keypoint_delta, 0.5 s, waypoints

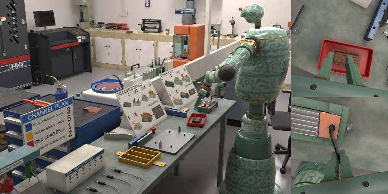R 556 785 2560, 1 100 1, 10 -1 99, 6. L 334 726 2193, -40 91 12, 30 0 95, 26. Base. Camera 1669, 0 29 96, 100 1 0

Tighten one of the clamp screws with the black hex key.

R494499481494500505507501489 L500500499 B500500500
